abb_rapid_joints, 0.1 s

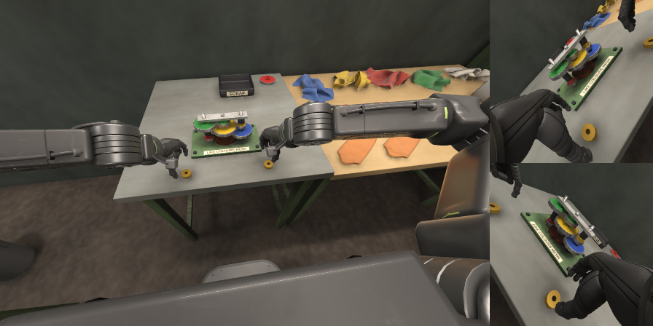R joints 100 56 -101 137 57 -69 73, 434 -126 73, 0 1 -100, 96 28 0, 45, tips 12 10 104, 18 68 105, 3 69 105, -11 69 102, -24 70 92. L joints 115 55 -120 137 57 -59 78, 432 136 67, -1 -3 -100, -96 27 0, 47, tips 13 2 104, 13 -78 104, 5 -36 63, -9 -33 56, -18 -33 50. Torso joints 611. Base. Camera 126 -11 453, 59 -8 -80, -14 -99 0
T_ROB_R: MoveAbsJ [100.3,55.7,-101.4,136.7,56.6,-69.3,73.0], vmax, fine, tool0;
T_ROB_R: g_MoveTo 45.2;
T_ROB_R: Set_thumb [12.3,10.4,104.4];
T_ROB_R: Set_index [17.9,68.0,104.9];
T_ROB_R: Set_middle [2.9,68.5,105.4];
T_ROB_R: Set_ring [-10.8,68.9,102.3];
T_ROB_R: Set_little [-23.5,70.5,92.1];
T_ROB_L: MoveAbsJ [115.5,55.2,-119.6,137.1,56.6,-59.2,77.6], vmax, fine, tool0;
T_ROB_L: g_MoveTo 46.9;
T_ROB_L: Set_thumb [12.6,2.2,103.6];
T_ROB_L: Set_index [12.5,-78.5,103.9];
T_ROB_L: Set_middle [4.8,-36.3,63.0];
T_ROB_L: Set_ring [-8.5,-33.5,55.6];
T_ROB_L: Set_little [-18.3,-32.6,50.5];
Set_torso [611.4];
Set_base [0.0,0.0,0.0];

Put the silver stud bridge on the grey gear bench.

T_ROB_R: MoveAbsJ [108.5,47.9,-100.2,129.5,66.2,-72.4,77.3], vmax, fine, tool0;
T_ROB_R: g_MoveTo 45.8;
T_ROB_R: Set_thumb [12.4,10.1,104.4];
T_ROB_R: Set_index [17.8,67.9,104.9];
T_ROB_R: Set_middle [3.0,68.3,105.3];
T_ROB_R: Set_ring [-10.7,68.3,102.4];
T_ROB_R: Set_little [-23.4,69.7,92.1];
T_ROB_L: MoveAbsJ [118.2,58.1,-117.4,133.6,63.4,-58.7,77.9], vmax, fine, tool0;
T_ROB_L: g_MoveTo 32.3;
T_ROB_L: Set_thumb [12.6,-9.8,90.6];
T_ROB_L: Set_index [12.6,-68.4,90.9];
T_ROB_L: Set_ring [-8.6,-33.4,55.5];
T_ROB_L: Set_little [-18.2,-32.6,50.3];
Set_base [0.2,0.0,0.0];
